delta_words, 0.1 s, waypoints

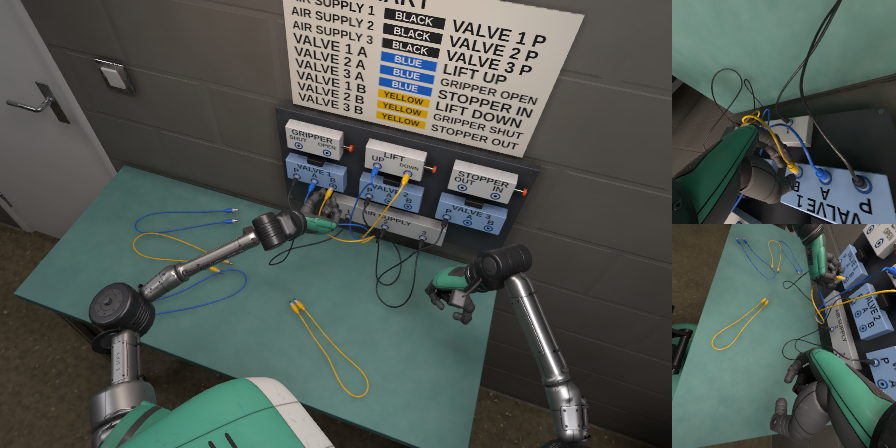R 225 882 422, 12 95 -29, -63 30 71, 12, tips 17 28 107, 17 66 108, 7 44 74, -10 41 66, -21 39 59. L -29 875 724, 34 0 94, -55 -81 20, 16, tips 15 -32 124, 23 -63 125, 6 -63 125, -10 -40 66, -22 -39 59. Base. Camera 1104, -1 80 59, 100 1 0

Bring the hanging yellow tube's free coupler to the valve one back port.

R right 0 close 1t501499501i500500500m500500499r500500500l501500500 L right 0 tipaway 0 open 1t500500500i501500501m500500501r500500500l500500500 B500500500
